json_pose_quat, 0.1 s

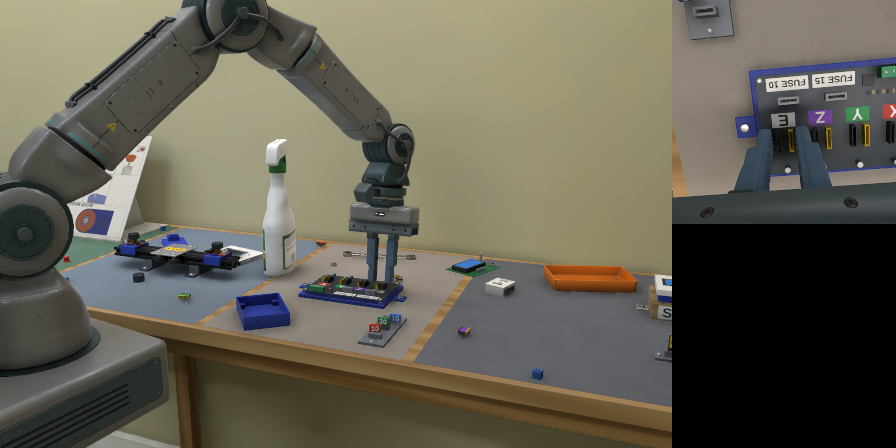R 567 -221 38, -15 -2 -99, -17 99 0, 19. Base. Camera -357 -737 382, 81 53 -23, 55 -84 -1
{"arm": {"position": [0.567, -0.221, 0.038], "rotation": [0.076, 0.084, -0.994, 0.006], "gripper": 0.019}, "base": [0.000, 0.000, 0.000]}

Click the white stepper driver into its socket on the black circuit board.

{}
